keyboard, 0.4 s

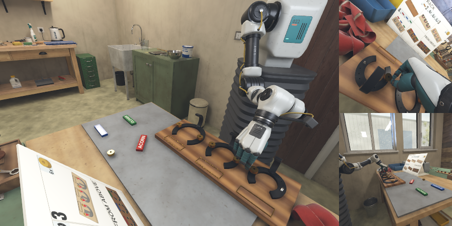R 274 391 368, 0 100 1, -70 0 -72, 0, tips 15 40 124, 16 55 125, 6 44 74, -10 40 66, -21 39 60. Base. Camera 447, 2 50 87, 100 -5 0

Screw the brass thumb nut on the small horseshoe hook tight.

> r16 z20 thumb 0 -11 0 index -1 10 0 middle 0 0 1
